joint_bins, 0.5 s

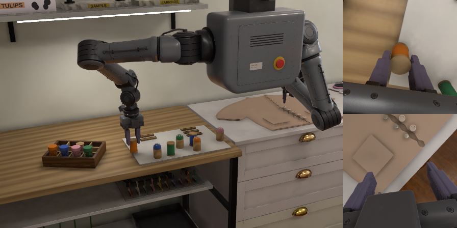R joints -23 12 14 135 63 -90 -28, 307 -471 149, 36 -31 -88, -64 -77 0, 94. L joints 88 67 -122 113 -58 -14 -46, 357 365 68, 0 0 -100, 1 -100 0, 35. Torso joints 488. Camera -1267 832 812, 87 -35 -35, -38 -92 -2

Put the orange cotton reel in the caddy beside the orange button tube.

128 128 128 128 128 128 128 255 160 157 146 133 86 152 111 86 128
